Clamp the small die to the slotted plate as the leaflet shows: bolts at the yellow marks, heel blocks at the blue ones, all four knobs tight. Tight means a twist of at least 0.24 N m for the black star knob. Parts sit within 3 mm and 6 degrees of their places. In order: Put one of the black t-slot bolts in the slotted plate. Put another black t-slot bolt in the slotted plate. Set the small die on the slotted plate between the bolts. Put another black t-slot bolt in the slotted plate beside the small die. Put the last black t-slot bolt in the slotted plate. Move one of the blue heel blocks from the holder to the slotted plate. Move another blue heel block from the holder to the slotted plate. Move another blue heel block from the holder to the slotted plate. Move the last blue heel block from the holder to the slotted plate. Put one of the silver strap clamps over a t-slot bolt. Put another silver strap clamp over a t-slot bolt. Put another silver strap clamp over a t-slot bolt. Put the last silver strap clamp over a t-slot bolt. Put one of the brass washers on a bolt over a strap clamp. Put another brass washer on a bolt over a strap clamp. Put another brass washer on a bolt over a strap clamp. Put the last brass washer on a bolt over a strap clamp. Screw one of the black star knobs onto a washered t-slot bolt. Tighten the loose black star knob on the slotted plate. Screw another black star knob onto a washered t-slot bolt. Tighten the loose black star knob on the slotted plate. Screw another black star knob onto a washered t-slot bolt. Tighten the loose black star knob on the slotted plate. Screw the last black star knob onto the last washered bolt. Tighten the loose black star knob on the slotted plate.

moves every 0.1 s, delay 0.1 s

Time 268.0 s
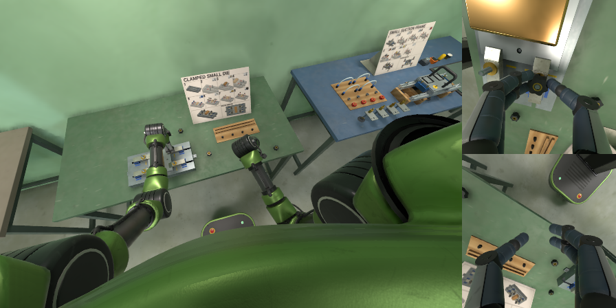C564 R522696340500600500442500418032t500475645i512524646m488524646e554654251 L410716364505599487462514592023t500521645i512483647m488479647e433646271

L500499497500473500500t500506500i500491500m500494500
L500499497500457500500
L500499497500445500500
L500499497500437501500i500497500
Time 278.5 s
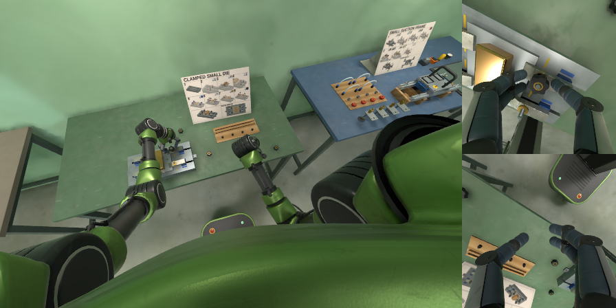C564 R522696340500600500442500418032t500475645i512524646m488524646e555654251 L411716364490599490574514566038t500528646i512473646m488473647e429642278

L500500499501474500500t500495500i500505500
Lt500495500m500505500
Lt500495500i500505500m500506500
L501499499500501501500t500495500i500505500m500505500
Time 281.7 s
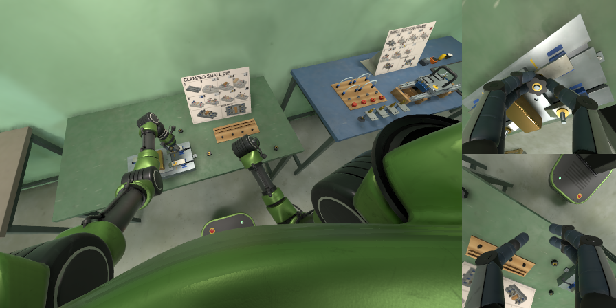C564 R522696340500600500442500418032t500475645i512524646m488524646e555654251 L412717363488599505591513462018t500518644i512486646m488481647e427635287

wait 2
L500498498500512500500
L500498498500526500500
L500499497500543500500
L500499496500554500500
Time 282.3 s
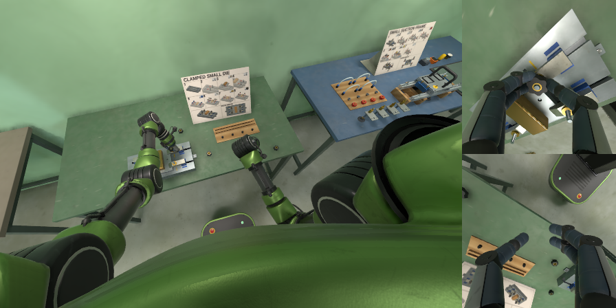C564 R522696340500600500442500418032t500475645i512524646m488524646e555654251 L412717363489599507582513445018t500518644i512486646m488481647e427634288

L500498495500562500500
L499498495500565500500
L499499495500565500500
L498499496500565500500
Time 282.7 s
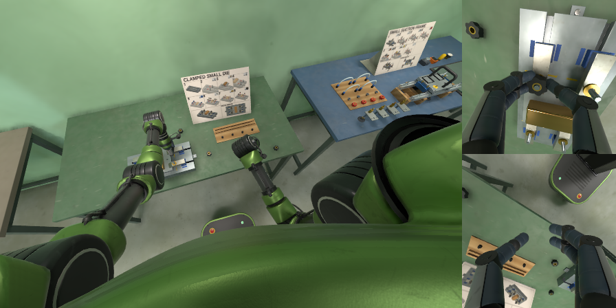C564 R522696340500600500442500418032t500475645i512524646m488524646e554654251 L412717363497599514523514404018t500518644i512486646m488481647e428632291

R500499498 L498499496499565501500
L497498497499566501500
L497498497500566501500
L497499498500566500500
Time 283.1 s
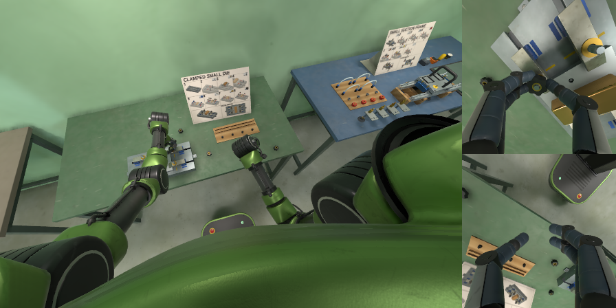C564 R522696340500600500442500418032t500475645i512524646m488524646e555654251 L412717362508599511447514416018t500518644i512486646m488481647e432635289

L497499498500566500500
L497498499500564501500
L497498499501556501500
L498498499501546501500
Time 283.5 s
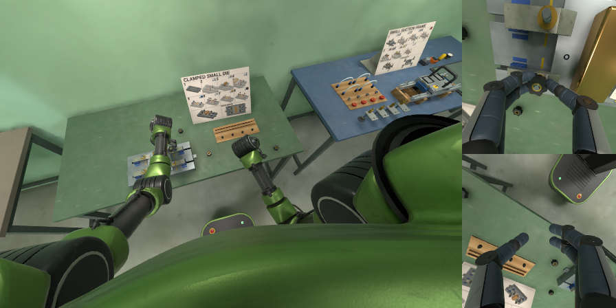C564 R522696339500600500442500418032t500475645i512524646m488524646e555654251 L411717362514599502404514477018t500518644i512485646m488481647e434640282

L498498499501537500500
L499498499501530500500t500473487i500523489
L499498499501523500500
L499498499501517500500
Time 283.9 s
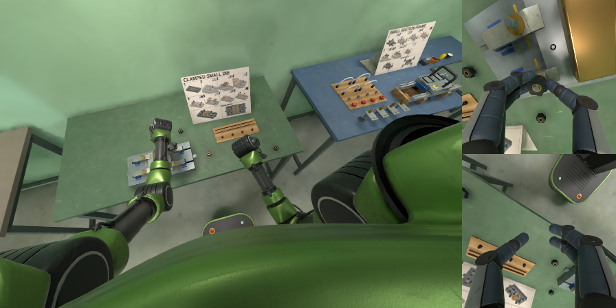C564 R522696339500600500442500418032t500475645i512524646m488524646e554654251 L410717362513599496403514519018t500518644i512486646m488480647e435643277

hold
Li500521489m500528487
hold
hold
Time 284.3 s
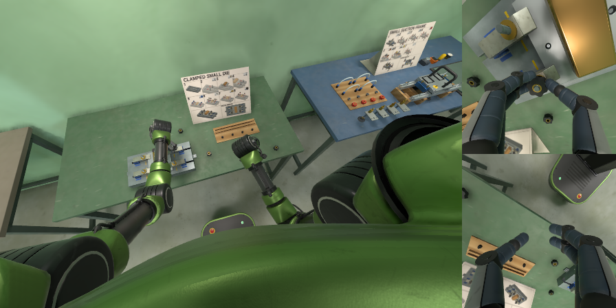C564 R522696340500600500442500418032t500475645i512524646m488524646e554654251 L410717362513599495405513530017t500518644i512486646m488480647e435644275

Lt500486495i500511496m500515495
Lt500499500i500500501m500501500
Lt500501500i500499500m500499500
L500499499501501499500t500503500i500498500m500498500
L500499499t500504499i500497499m500497499
Lt500509500i500489499m500494499
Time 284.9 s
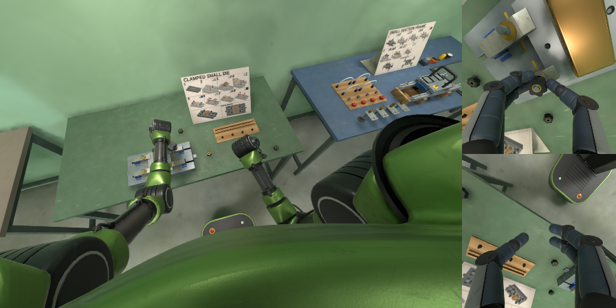C564 R522696340500600500442500418032t500475645i512524646m488524646e554654251 L410716362513599495406513530022t500520644i512484647m488477648e435644275

Lt500509501i500488500m500493499
Lt500506501
Lm500498500
hold
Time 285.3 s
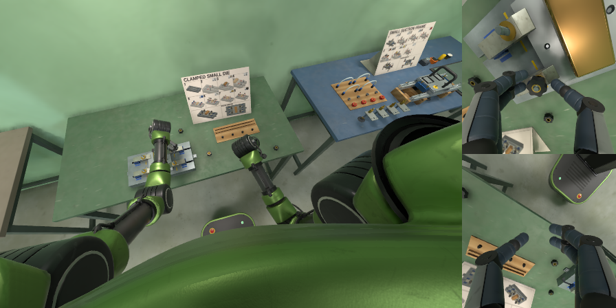C564 R522696340500600500442500418032t500475645i512524646m488524646e555654251 L410716362513599496406514531039t500529645i512473646m488471646e435644275

Lm500501500
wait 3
L500493499
L500482499
L498468495
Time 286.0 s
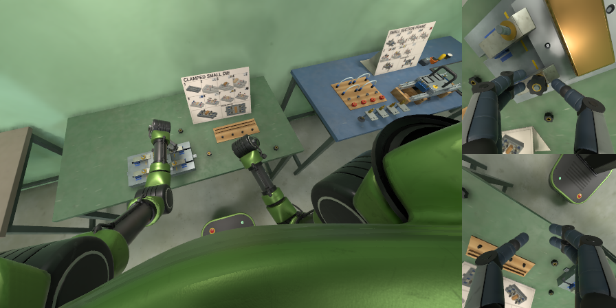C564 R522696340500600500442500418032t500475645i512524646m488524646e555654251 L410715362513599496406514531040t500529645i512472646m488471647e435644275

L494457487500498501500
L486453472500496501500
L477455456500492501500
L470461443500490500500
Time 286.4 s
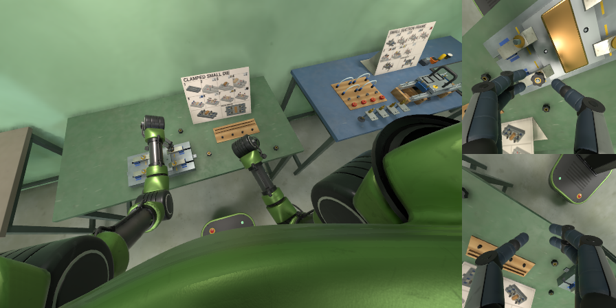C564 R522696340500600500442500418032t500475645i512524646m488524646e554654251 L407701357512599497405513528040t500529645i512472646m488471647e435646270

L466467436499488500500
L464472433499486501500
L463475433499485501500
L464476433499484502500
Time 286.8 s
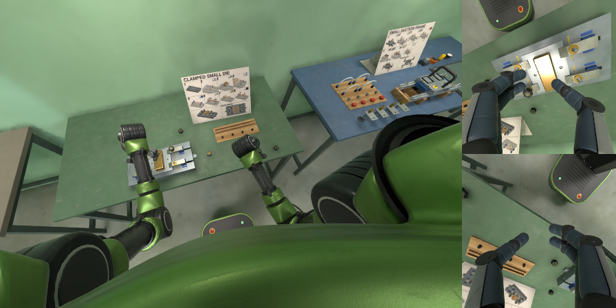C564 R522696340500600500442500418032t500475645i512524646m488524646e555654252 L395689335512599499402512513040t500529645i512472646m488471647e435651256

L464477432499483502500
L464477432499481502500
L464477431499480502500
L464477432499480502500
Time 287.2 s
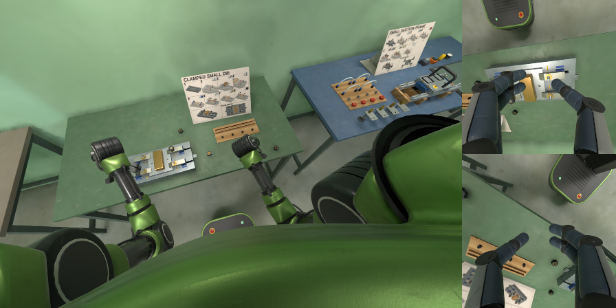C564 R522696340500600500442500418032t500475645i512524646m488524646e554654252 L382681312510599502401510492040t500529645i512472646m488471647e436654244

L464477432498479502500
L463477432498478502500
L463477432498477503500
L463477432498477503500
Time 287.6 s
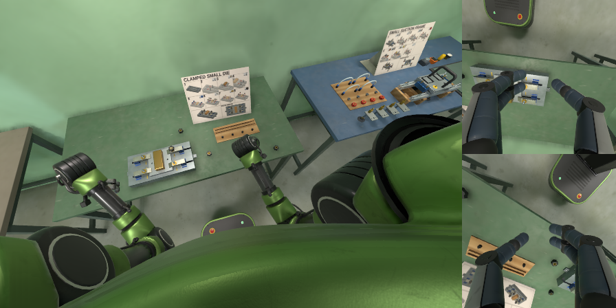C564 R522696340500600500442500418032t500475645i512524646m488524646e554654252 L369673289508600503406508467040t500529645i512472646m488471647e437654239

L464477432498477503500
L464476432498477502500
L464476431497478502500
L463477432497478502500
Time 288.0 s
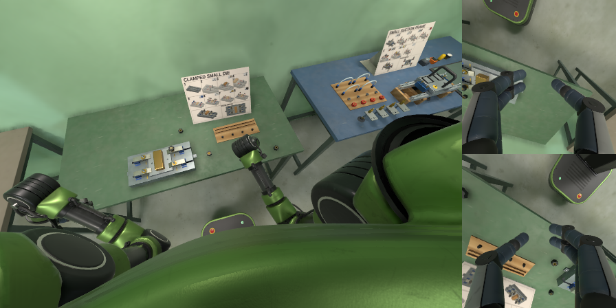C564 R522696340500600500442500418032t500475645i512524646m488524646e554654252 L356665265504600504418506442040t500529645i512472646m488471647e433654238

L463477432497479502500
L463477432498479501500
L463476431498480501500
L463476431498481501500
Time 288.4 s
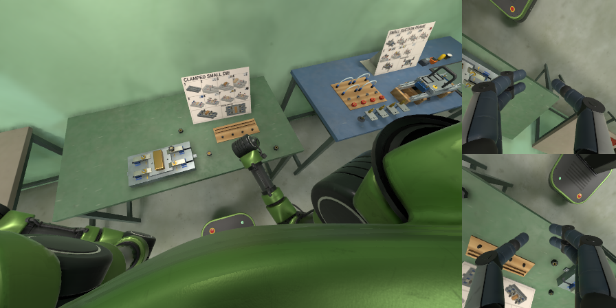C564 R522696340500600500442500418032t500475645i512524646m488524646e555654252 L343657242502600503436503424040t500529645i512472646m488471647e422652238

L463477431498483501500
L464480432498484501500
L465485433498485501500
L470494443498488501500
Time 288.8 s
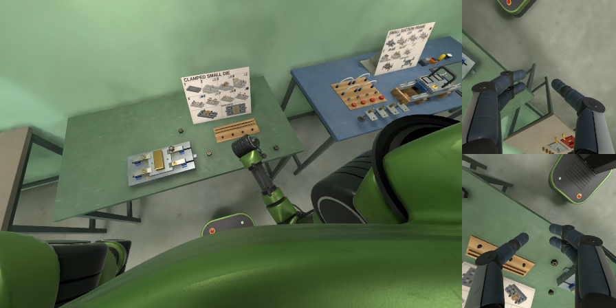C564 R522696340500600500442500418032t500475645i512524646m488524646e555654252 L330650218501600502453502412040t500529645i512472646m488471647e407648234

L479505458498492501500
L488510475499495501500
hold
hold
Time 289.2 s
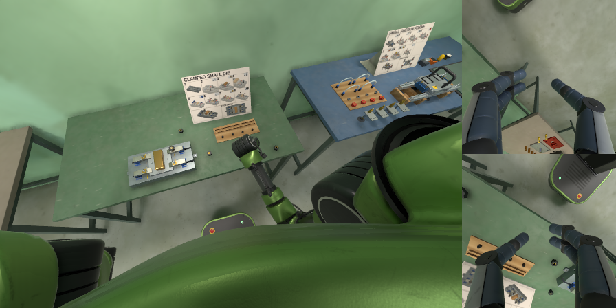C564 R522696340500600500442500418032t500475645i512524646m488524646e555654252 L323651205501600501462501408040t500529645i512472646m488471647e400644229

L501500499
hold
hold
hold
hold
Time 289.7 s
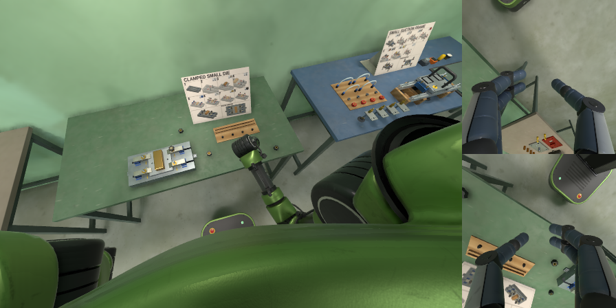C564 R522696340500600500442500418032t500475645i512524646m488524646e555654252 L322651204500600500462500407040t500529645i512472646m488471647e400644228

B506503500
B517509500
B529515500
B539520500
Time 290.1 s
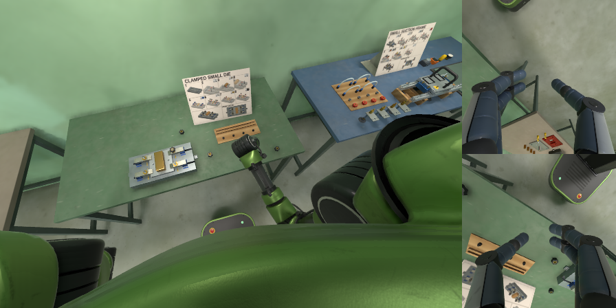C564 R521696341499600501442500418032t500475645i512524646m488524646e554654253 L321651205500600501462501407040t500529645i512472646m488471647e399644229

B548524499
B554527499
B557529500
B557529500
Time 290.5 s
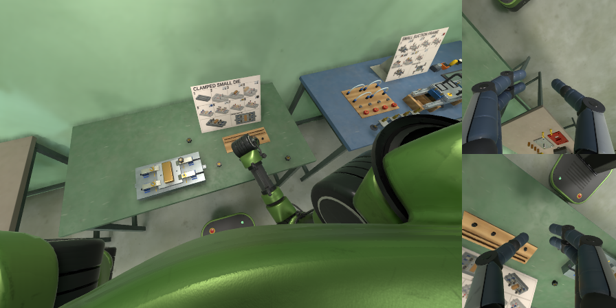C564 R522696340500600500442500418032t500475645i512524646m488524646e557654250 L322652204500600500462500407040t500529645i512472646m488471647e402644226

B554527500
B548525499
B541521500
B532516500
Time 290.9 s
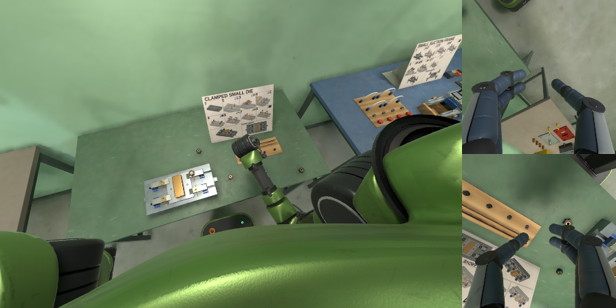C564 R522696340500600500442500418032t500475645i512524646m488524646e557654249 L323652204500600500462500407040t500529645i512472646m488471647e402644225

B520510500
B508505499
hold
hold
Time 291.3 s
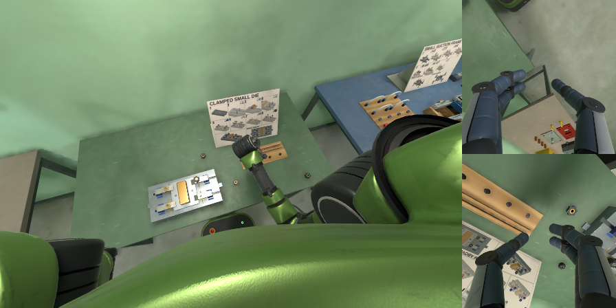C564 R523696339500600500442500418032t500475645i512524646m488524646e557654250 L323652203500600500462500407040t500529645i512472646m488471647e402644226

hold
hold
hold
hold
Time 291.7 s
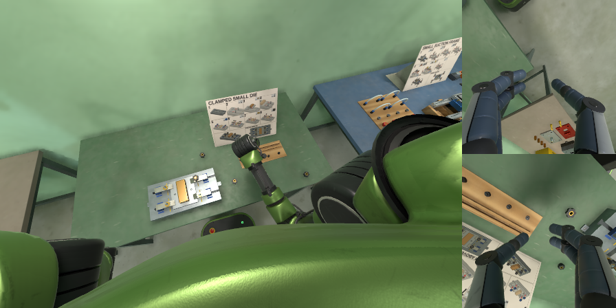C564 R522696341500600500442500418032t500475645i512524646m488524646e554654253 L322651204500600500462500407040t500529645i512472646m488471647e399644229

hold
hold
hold
hold
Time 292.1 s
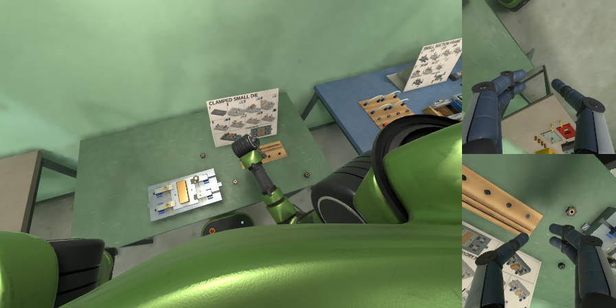C564 R522696340500600500442500418032t500475645i512524646m488524646e555654252 L322651204500600500462500407040t500529645i512472646m488471647e400644228

hold
R495508493499499500500t500495500i500505500m500505500
R489518485498499501500t500494500i500506500m500506500
R481532473496501503500
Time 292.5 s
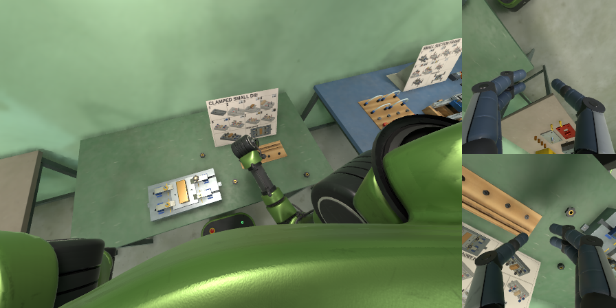C564 R521697339500600499443499418036t500473645i512526646m488526646e555654252 L322652204500600500462500407040t500529645i512472646m488471647e400644228

R475542465495504504500
R472548460494506505500
R471549460493505505500m500501500
R477542468494503505500
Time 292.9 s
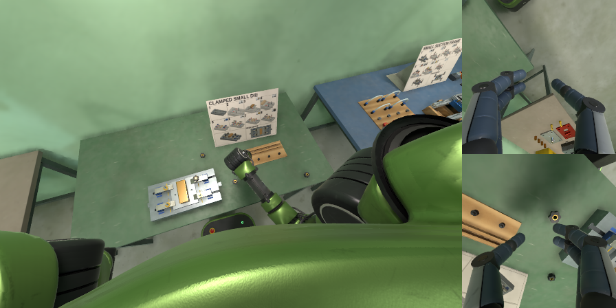C564 R512712327495600494439492421044t500469645i512530647m488530646e558654250 L322651204500600500462500407040t500529645i512472646m488471647e400644228

R484533478
R493519489
hold
R501501498
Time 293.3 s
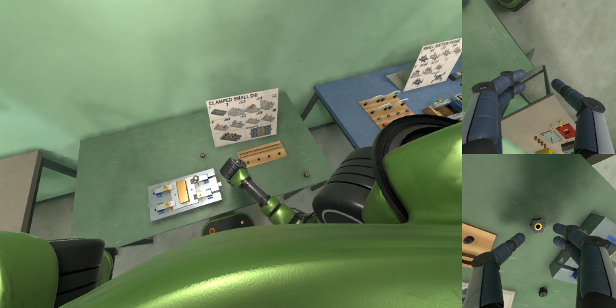C564 R506723320492599490438487423044t500469645i512530647m488530646e560654251 L322652204500600500462500407040t500529645i512472646m488471647e400644228

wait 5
R501500500
hold
hold
R501507500
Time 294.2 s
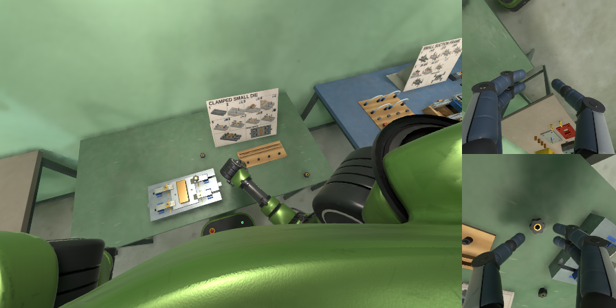C564 R506723320492599489438487422044t500469645i512530647m488530646e560654251 L322651204500600500462500407040t500529645i512472646m488471647e400644228

R501514500t500503500i500496500m500496500
R501521499t500502500i500498500m500498500
R501523499t500505499i500495499m500496499
R501522499t500500501i500499500m500499500
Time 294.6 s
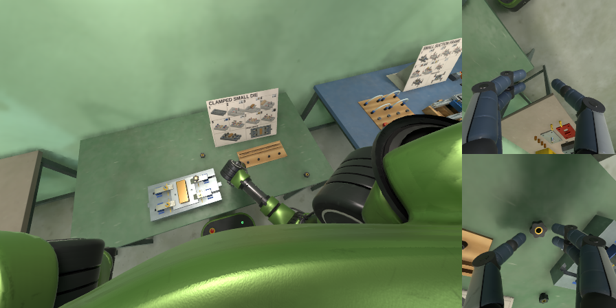C564 R506728320492599489438487423040t500471645i512528646m488528646e559654251 L322651204500600500462500407040t500529645i512472646m488471647e400644228

R501518500t500503500i500497500m500497500
R501511500t500500501i500500501m500499501
Rt500503500i500498500m500498500
Rt500500501i500501500m500500501
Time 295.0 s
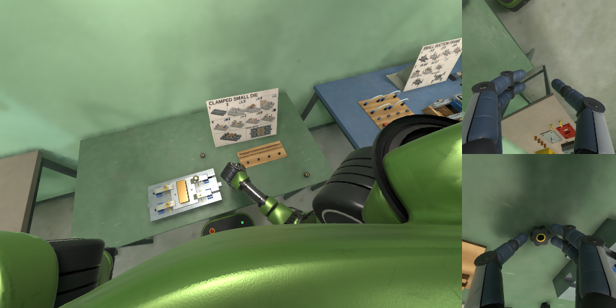C564 R506734320492599489438487422036t500473645i512526647m488526646e558654252 L322651204500600500462500407040t500529645i512472646m488471647e400644228

Rt500503500i500496500m500496500
Rt500505500i500495500m500495500
Rm500494500
Rt500505500i500495500m500495500
Rt500505500i500495500m500495500
